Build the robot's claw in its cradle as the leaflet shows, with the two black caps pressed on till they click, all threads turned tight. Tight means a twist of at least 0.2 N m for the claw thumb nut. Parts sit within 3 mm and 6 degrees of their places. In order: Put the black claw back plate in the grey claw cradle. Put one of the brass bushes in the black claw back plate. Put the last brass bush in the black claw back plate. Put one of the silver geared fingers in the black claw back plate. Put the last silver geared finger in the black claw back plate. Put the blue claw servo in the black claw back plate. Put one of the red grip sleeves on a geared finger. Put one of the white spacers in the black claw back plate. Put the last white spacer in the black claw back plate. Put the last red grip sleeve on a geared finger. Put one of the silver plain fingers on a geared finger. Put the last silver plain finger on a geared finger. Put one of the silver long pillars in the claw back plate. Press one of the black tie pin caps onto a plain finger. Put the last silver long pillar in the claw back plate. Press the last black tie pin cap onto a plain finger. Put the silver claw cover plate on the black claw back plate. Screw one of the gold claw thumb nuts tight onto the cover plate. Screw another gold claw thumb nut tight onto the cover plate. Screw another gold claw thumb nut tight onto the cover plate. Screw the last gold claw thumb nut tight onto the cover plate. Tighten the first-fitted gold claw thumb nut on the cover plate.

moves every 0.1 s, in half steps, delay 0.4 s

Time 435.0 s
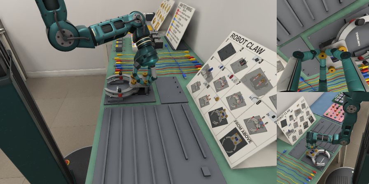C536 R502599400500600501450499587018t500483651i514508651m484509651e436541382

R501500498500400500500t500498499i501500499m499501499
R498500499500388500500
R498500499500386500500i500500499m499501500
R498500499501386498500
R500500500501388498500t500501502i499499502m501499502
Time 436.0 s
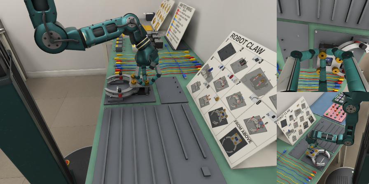C536 R502598400498600500403499524025t500479651i517510651m481511652e426541377

R500498500t500514493i481489488m519489488
Rt500511495i485491491m515491491
hold
R500496500
R500494500i486492492m515492492
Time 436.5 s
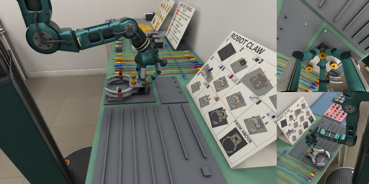C536 R503599400500600500402500481018t500482651i514508651m484509651e422541376

hold
Rt500511495
hold
Rt500510495i487492492m514492492
R500498500500520500500
R500498500500556500500
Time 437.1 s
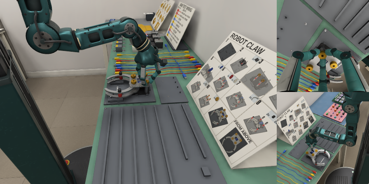C536 R502598400500600500402500481019t500482651i514508651m484509652e422541376

R500498500500586500500
R500498500500604500500t500511495i485492492m515491491
R502496501500612500500t500513494i483490490m518489489
R502496501500614500500t500515492i481489488m520488487
R503496500499614502500t500516492i480488487m521488486
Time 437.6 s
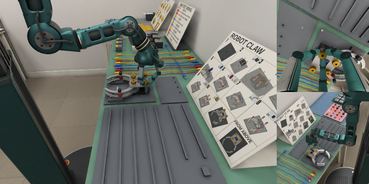C536 R502598400499600500400499507019t500482651i514508651m484509651e423541376

R501496498499616502500t500515492m521488487
R503496500499604502500t500511495i485492492m515491492
R503496500499564502500t500503499i496497498m504497498
R500496500500512500500t500499500i501500500m499500500
R500498500500452500500t500499500m499501500
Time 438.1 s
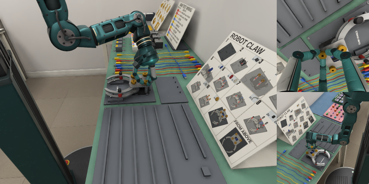C536 R502598400500600501454499589018t500482651i514508651m484509651e435541382

R498498499500408500500t500498499i501501499m499501499
R497500500500388500500t500498499i501501499m498501499
R498500499500386500500m498501500
R500502500500384500500t500499500
R500502500501386498500t500500501i499500501m500500501
